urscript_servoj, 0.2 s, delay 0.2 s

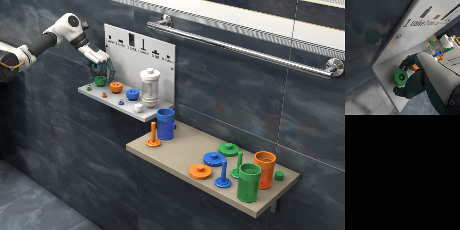R joints 41 -3 60 -39 -91 75, 591 -307 91, 0 0 -100, 22 -97 0, 52, tips 15 13 124, 24 80 125, 6 80 125, -9 40 65, -22 39 57. Torso joints 357. Base. Camera -701 -1249 760, 79 39 -46, 45 -89 2
servoj([0.7201, -0.0506, 1.0416, -0.6772, -1.5796, 1.3166])
rq_move(117)
set_thumb([0.015, 0.013, 0.124])
set_index([0.024, 0.080, 0.125])
set_middle([0.006, 0.080, 0.125])
set_ring([-0.009, 0.040, 0.065])
set_little([-0.022, 0.039, 0.057])
set_torso([0.357])
set_base([0.000, 0.000, 0.0000])

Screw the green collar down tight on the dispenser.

servoj([0.5636, 0.0174, 1.3493, -0.4144, -1.3944, 0.7169])
rq_move(116)
set_thumb([0.014, 0.013, 0.124])
set_index([0.024, 0.081, 0.125])
set_middle([0.006, 0.081, 0.125])
set_ring([-0.009, 0.040, 0.066])
set_little([-0.021, 0.039, 0.059])
